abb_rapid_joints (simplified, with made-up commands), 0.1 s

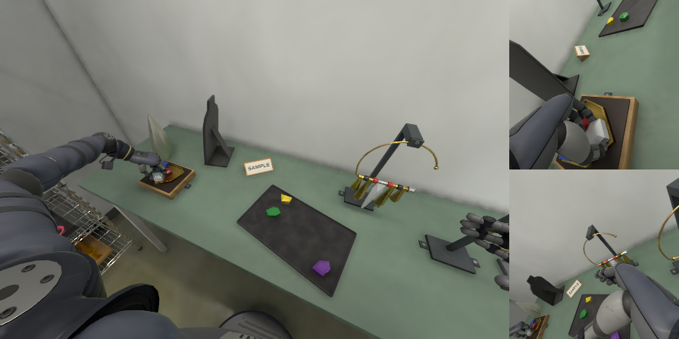R joints -33 45 65 142 -72 65 -114, 334 -279 356, 20 94 -28, 95 -26 -16, 96, tips 15 -12 123, 21 106 124, 4 106 125, -13 107 122, -28 104 102. L joints 66 75 -84 51 136 -68 -91, 482 591 74, 1 1 -100, -61 79 0, 21, tips 15 -22 125, 15 -72 125, 7 -44 67, -10 -42 59, -21 -40 54. Torso joints 833. Base. Camera 128 26 618, 68 22 -70, 31 -95 0
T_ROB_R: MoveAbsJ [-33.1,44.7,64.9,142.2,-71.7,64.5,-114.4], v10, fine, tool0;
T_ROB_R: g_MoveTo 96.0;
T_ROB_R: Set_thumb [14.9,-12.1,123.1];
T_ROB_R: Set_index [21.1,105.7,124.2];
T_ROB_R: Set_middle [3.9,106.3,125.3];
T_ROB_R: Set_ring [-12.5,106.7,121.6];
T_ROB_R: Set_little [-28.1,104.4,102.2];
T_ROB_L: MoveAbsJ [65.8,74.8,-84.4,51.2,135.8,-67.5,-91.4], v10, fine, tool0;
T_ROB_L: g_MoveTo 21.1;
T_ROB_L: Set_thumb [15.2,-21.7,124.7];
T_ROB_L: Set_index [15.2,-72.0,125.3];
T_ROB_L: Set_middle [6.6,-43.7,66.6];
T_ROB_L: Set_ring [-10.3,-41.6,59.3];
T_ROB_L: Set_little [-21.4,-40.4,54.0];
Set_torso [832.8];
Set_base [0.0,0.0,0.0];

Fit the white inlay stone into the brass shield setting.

T_ROB_R: MoveAbsJ [-33.2,44.7,64.9,142.3,-71.7,64.5,-114.4], v10, fine, tool0;
T_ROB_R: Set_thumb [14.9,-12.0,123.1];
T_ROB_L: MoveAbsJ [65.2,74.1,-84.3,50.1,136.1,-67.4,-92.1], v50, fine, tool0;
T_ROB_L: g_MoveTo 6.6;
T_ROB_L: Set_thumb [15.4,-28.3,123.7];
T_ROB_L: Set_index [15.9,-66.2,124.4];
T_ROB_L: Set_middle [6.6,-43.7,67.1];
T_ROB_L: Set_ring [-10.5,-41.8,59.0];
T_ROB_L: Set_little [-20.9,-39.9,54.4];
